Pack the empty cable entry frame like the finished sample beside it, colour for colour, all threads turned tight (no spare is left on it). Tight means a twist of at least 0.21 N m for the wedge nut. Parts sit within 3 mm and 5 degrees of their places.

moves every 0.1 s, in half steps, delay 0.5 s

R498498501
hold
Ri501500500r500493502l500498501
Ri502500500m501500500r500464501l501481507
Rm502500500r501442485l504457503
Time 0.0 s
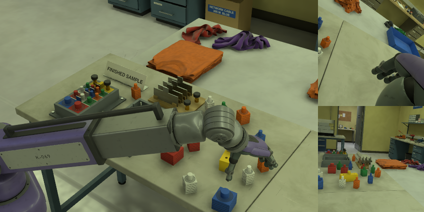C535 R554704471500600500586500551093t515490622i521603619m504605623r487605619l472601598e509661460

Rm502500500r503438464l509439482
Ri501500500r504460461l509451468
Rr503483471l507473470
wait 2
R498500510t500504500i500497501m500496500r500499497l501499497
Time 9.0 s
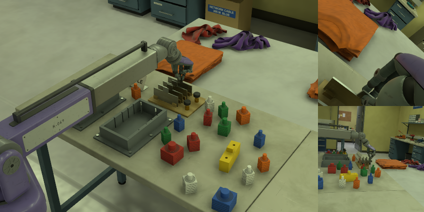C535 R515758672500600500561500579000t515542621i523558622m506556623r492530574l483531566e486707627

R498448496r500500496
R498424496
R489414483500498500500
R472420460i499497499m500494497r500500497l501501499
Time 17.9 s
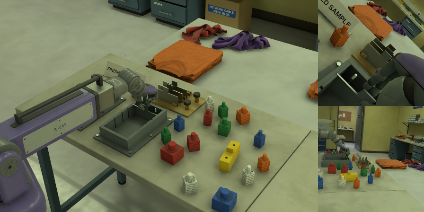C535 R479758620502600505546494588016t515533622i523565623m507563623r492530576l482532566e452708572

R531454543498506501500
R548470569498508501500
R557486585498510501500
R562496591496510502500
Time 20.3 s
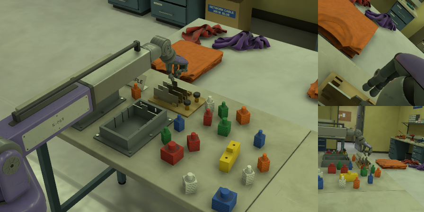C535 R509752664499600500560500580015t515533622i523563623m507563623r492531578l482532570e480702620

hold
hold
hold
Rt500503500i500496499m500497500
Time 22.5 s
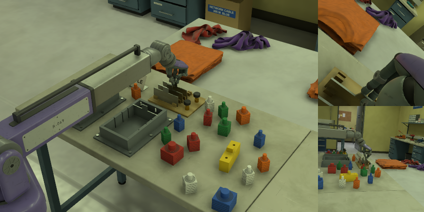C535 R510757664500600500561500579002t515537622i524554621m507554623r492531578l482532570e480707620

Rr500499496l501499496
Rr500499496
Rr500499496l501499496
Rr500499496l501500496
R498494496
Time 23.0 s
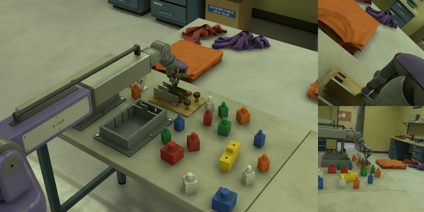C535 R510757664500600500561500579000t515539621i523553621m506553623r492530575l483532566e480707620

R499482498r500499496
R499464498r500499496l500500498
R499436498
R495416493
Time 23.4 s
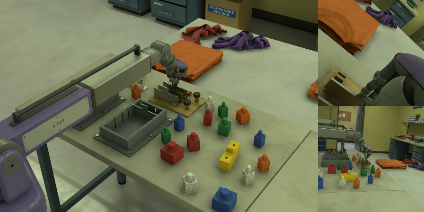C535 R510757664500600500561500579000t515539621i523553621m506553623r492529571l484530561e480707620

R483414475500498500500r500501497l500501500
R469432452
R455460428
R443484415500498500500
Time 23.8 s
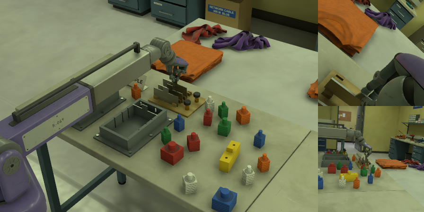C535 R510753664500600500561500579000t515539621i523553621m506553622r492528567l484530558e480704620

R437498407
R436498405
R439498406499498503500
R437498407
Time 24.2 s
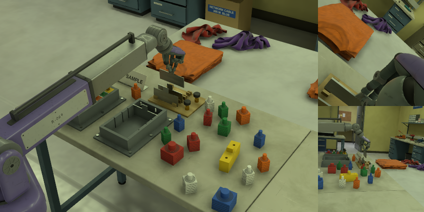C535 R505738658500600500560500580000t515539621i523553621m506553622r492528565l483531556e477691615

R437498407
R439498406498498501500
R444504413
R450514423
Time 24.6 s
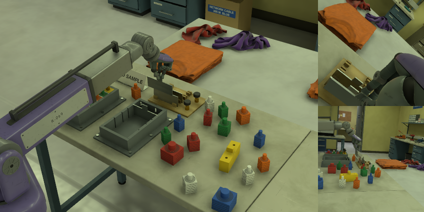C535 R493737640501600500560500580000t515539621i523553621m506553622r492528565l483531556e465690598

R466524449
R485530476
R498520494
R501508497
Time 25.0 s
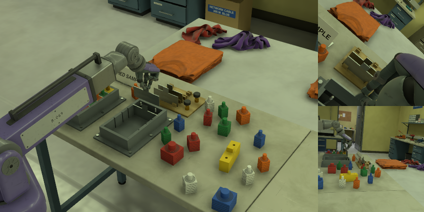C535 R480737622500600500559500581000t515539621i523553621m506553622r492528565l483531556e452690580

hold
R501498497
hold
hold
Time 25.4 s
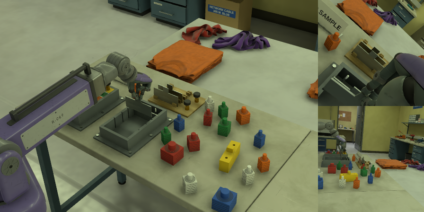C535 R474743613500600499558501581000t515539621i523553621m506553622r492528565l483531556e445694570

R502502499501500502500
R503506501500502504500
hold
R502500499
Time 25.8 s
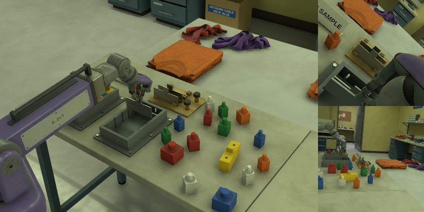C535 R474743613500600499558501581000t515539621i523553621m506553622r492528565l483531556e445695570

hold
hold
hold
hold
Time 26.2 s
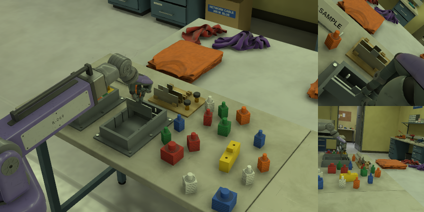C535 R474744614498600499559502581000t515539621i523553621m506553622r492528565l483531556e446695570

hold
R498500496
R498504496
R501506497t500510497i499496499r500500498
R501506497
R501504497
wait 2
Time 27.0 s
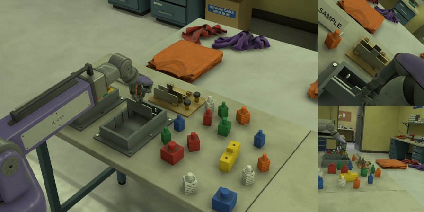C535 R474744614498600499559502581000t515539621i523553621m506553622r492528565l483531556e446696570

hold
R499508498
R499518498
R499526498
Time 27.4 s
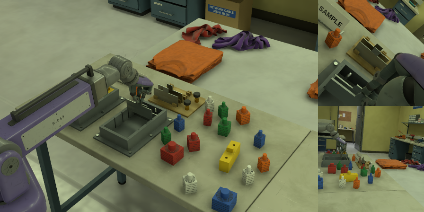C535 R474746614498600499559502581000t515539622i523553621m506553623r492528564l483531556e446697570

R500528496
R500530496
R501528497
R499526498
R499522498
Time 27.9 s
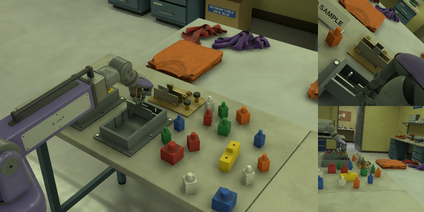C535 R474748614498600499559502581000t515539622i523553621m506553623r492528564l483531556e446699570

R499514498
hold
hold
R501498497
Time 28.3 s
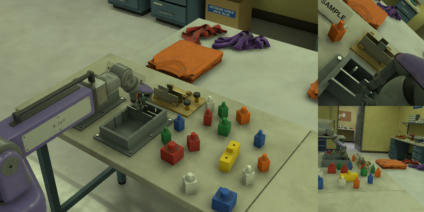C535 R474754614498600499559502581000t515539622i523553621m506553623r492528564l483531556e446704570

hold
hold
hold
hold
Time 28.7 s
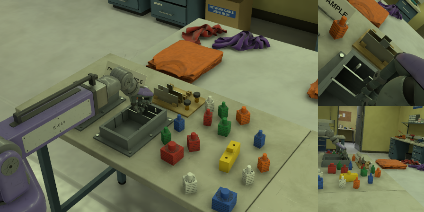C535 R474757614498600499559502581000t515539622i523553621m506553622r492528564l483531556e446706570

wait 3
Rt500507497i499497499m500497498
Rt500502500i500499500m500499500r500500499
Rt500499500i500501500m500501500r500499500l499500500
Rr499500500l500500499
Rt500499500m500501500r500500499l501500500
Ri500501501m500501500r500501500l501500500
Rt500497500i500504501m500504500
Rt500493500i500508502m500508500r500500503l500500505
Rt500494500l499500505
Rt500497500i500505501m500505500r499502509l499500507
Rr499502507l499501510
Rr499501505l500501508
Rr500501503l500500505
Rr500501503l500501504
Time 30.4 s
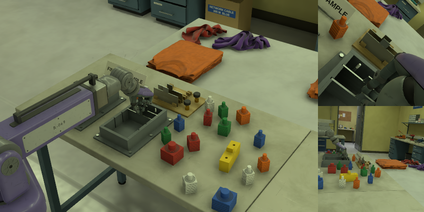C535 R474757614498600499559502581008t514535622i523558622m506558623r492529565l483531557e446706570

Rl500501502
Rl500501502
Rr500500501
hold
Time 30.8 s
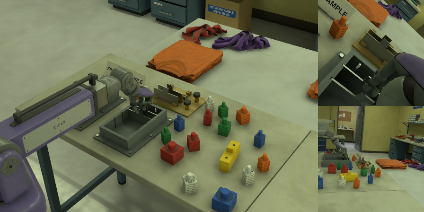C535 R474757614498600499559502581016t514531622i523563623m506563623r492530574l482532567e446706570

R499492498
R499482498
R499466498
R501450497
R500448496
R501458497
R499474498
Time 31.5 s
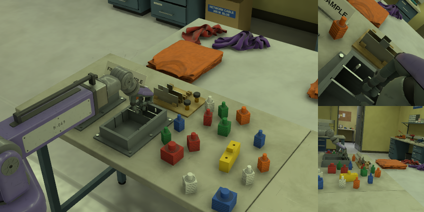C535 R474757614498600499559502581016t514532622i523563623m506563623r492531578l482532570e446706570

hold
hold
hold
hold
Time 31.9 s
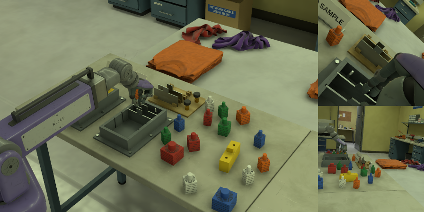C535 R474748614498600499559502581016t514532622i523563623m506563623r492531578l482532570e446699570

R501498497
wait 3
B500495500
B500484500
R502498495 B500468500
B500454501
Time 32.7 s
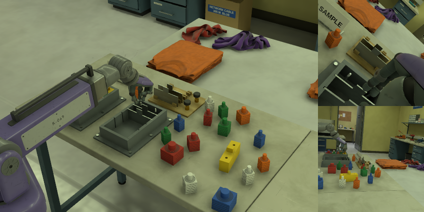C535 R474746614498600499559502581016t514532622i523563623m506563623r492531578l482532570e446697570

R502498495 B500444501
B501441501
B501442500
B500449500
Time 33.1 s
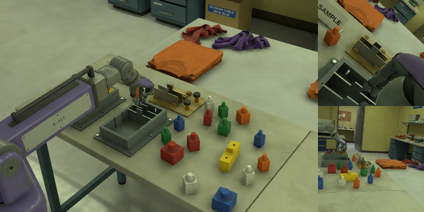C535 R476746611498600499559503581016t514532622i523563623m506563623r492531578l482532570e447697568

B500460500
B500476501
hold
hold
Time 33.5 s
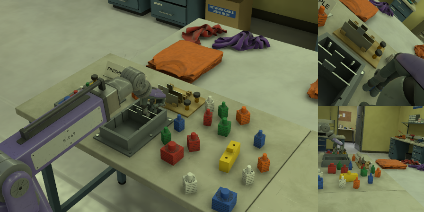C535 R488746591498600499559502581016t514532622i523563623m506563623r492531578l482532570e458697550

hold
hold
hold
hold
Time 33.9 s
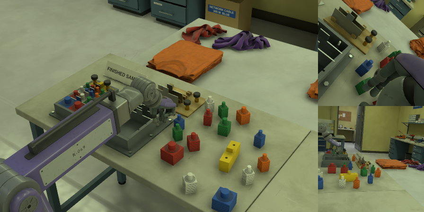C535 R495746579497600499559502581016t514532622i523563623m506563623r492531578l482532570e467697536

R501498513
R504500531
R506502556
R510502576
